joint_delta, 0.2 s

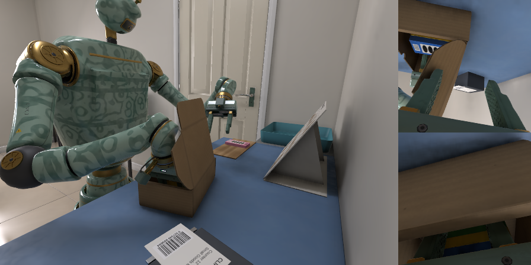R joints 40 32 -36 105 99 -119 -11, 462 -159 17, -2 32 -95, -100 -8 0, 44. L joints 51 22 -29 104 106 -108 -3, 521 57 170, 11 -70 -71, 99 9 7, 58. Torso joints 265. Base. Camera 735 -601 328, -39 89 -24, 91 41 2

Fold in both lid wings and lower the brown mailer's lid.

R491496502494487507488500 L467462500534446535491501 B500500500
